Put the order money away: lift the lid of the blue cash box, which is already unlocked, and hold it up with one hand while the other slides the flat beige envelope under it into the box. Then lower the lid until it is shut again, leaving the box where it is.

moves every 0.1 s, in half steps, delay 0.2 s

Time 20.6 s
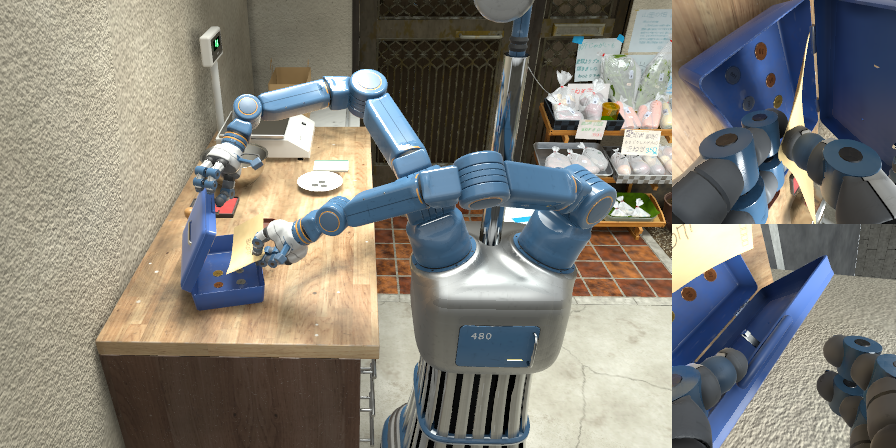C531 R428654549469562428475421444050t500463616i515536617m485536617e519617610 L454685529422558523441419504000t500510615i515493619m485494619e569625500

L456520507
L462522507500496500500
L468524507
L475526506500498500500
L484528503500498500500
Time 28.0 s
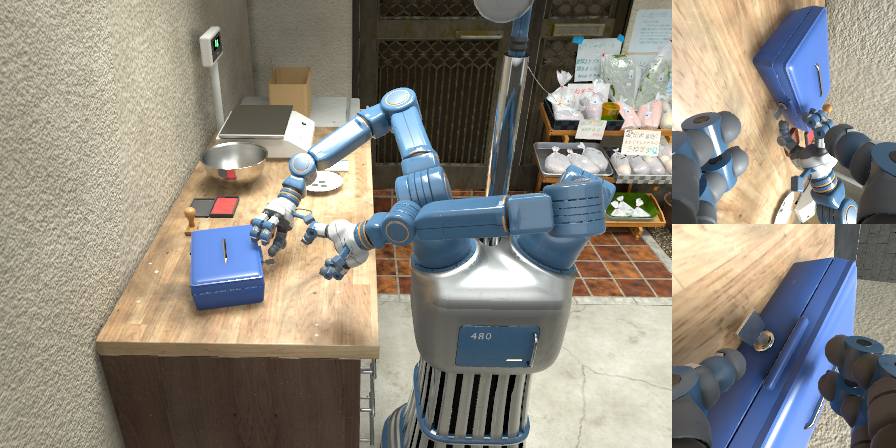C531 R456694558461558429473418449053t500461616i515537617m485537617e544632623 L490673512424554536447416513055t500540616i515462617m485462618e602624469

R522446543t500494500i500506500m500506500e543464485
R522446543t500498500i500502500m500502500e542472486
R520448540t500494500i500506500m500506500e539482490
R518454535t500498500i500502500m500502500e533484490
R513466525t500495500i500505500m500505500e522486490
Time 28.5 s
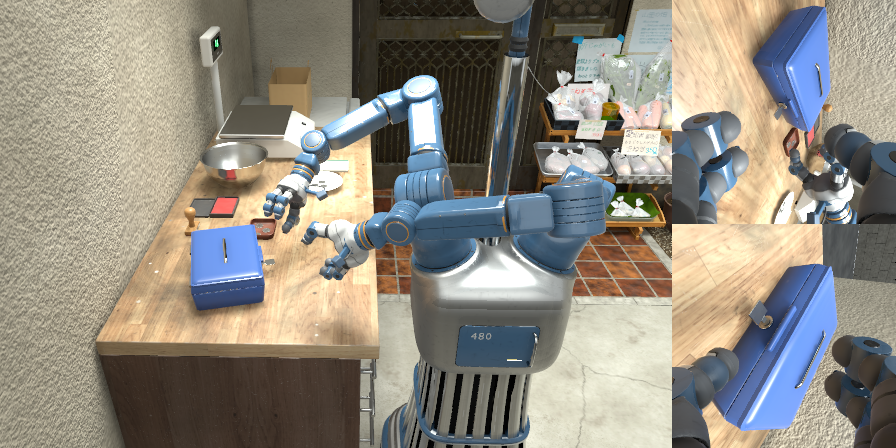C531 R464682569461558429472418449063t500456616i515542617m485542617e557623619 L490673512424554536447416513055t500540616i515462617m485462618e602624469

R509478518t500496500i500504500m500504500e512482489
R503488509
hold
R500500500
hold
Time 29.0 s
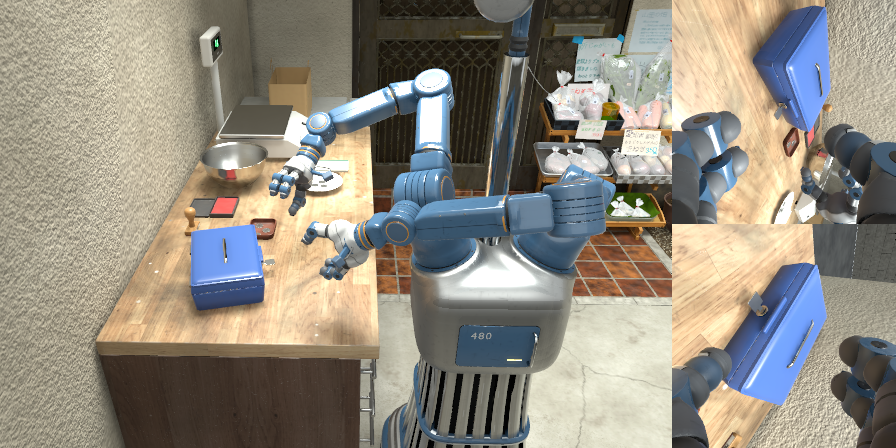C531 R468673575461558429472419449073t500451616i515547617m485547617e563619617 L490673512424554536447416513055t500540616i515462617m485462618e602624469

hold
hold
hold
hold
hold
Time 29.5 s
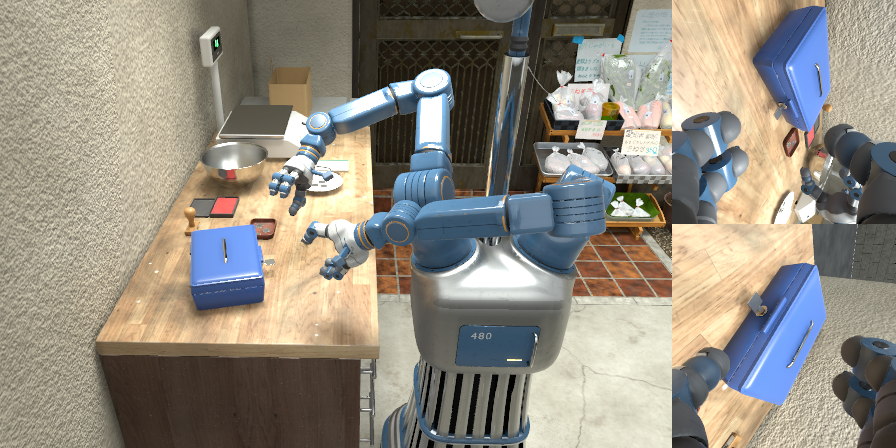C531 R468673575461558428473418449074t500451616i515548617m485548617e563619617 L490673512424554536447416513055t500540616i515462617m485462618e602624469

hold
hold
